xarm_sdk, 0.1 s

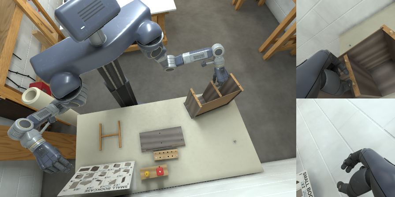R 294 -414 1334, 52 0 -85, 82 27 50, 30, tips 15 24 124, 23 69 125, 6 69 126, -10 40 66, -21 39 59. L 353 528 1075, 1 0 -100, -98 21 -1, 5, tips 14 -33 124, 15 -62 126, 7 -44 74, -10 -40 66, -21 -39 60. Base. Camera 536 -85 2031, -36 18 -91, 59 80 -8
right.set_servo_cartesian([294.1, -413.5, 1334.2, 149.7, 8.3, 103.5])
right.set_gripper_position(263)
right.move_thumb(15.1, 24.5, 124.4)
right.move_index(23.4, 69.2, 125.4)
right.move_middle(6.2, 69.1, 125.5)
right.move_ring(-9.9, 39.8, 65.7)
right.move_little(-21.3, 38.8, 59.5)
left.set_servo_cartesian([353.3, 528.4, 1075.2, -179.5, 0.3, -102.4])
left.set_gripper_position(40)
left.move_thumb(14.4, -33.4, 123.6)
left.move_index(15.4, -62.4, 125.6)
left.move_middle(6.6, -43.7, 74.1)
left.move_ring(-9.7, -40.4, 66.0)
left.move_little(-21.0, -39.4, 59.5)
base.move(0.0, 0.0, 0.0)

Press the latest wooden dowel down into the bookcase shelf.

right.set_servo_cartesian([294.8, -412.6, 1334.5, 149.9, 8.3, 103.5])
right.set_gripper_position(266)
right.move_thumb(15.1, 24.6, 124.4)
right.move_middle(6.2, 69.2, 125.5)
right.move_ring(-9.9, 39.9, 65.8)
right.move_little(-21.1, 39.0, 58.6)
left.set_servo_cartesian([354.1, 527.0, 1057.5, -179.5, -0.2, -102.5])
left.set_gripper_position(69)
left.move_thumb(15.4, -29.9, 124.6)
left.move_index(15.3, -62.2, 125.5)
left.move_middle(6.5, -43.8, 74.1)
left.move_ring(-9.7, -40.1, 65.3)
left.move_little(-20.8, -39.4, 59.7)
base.move(0.0, -0.1, 0.0)
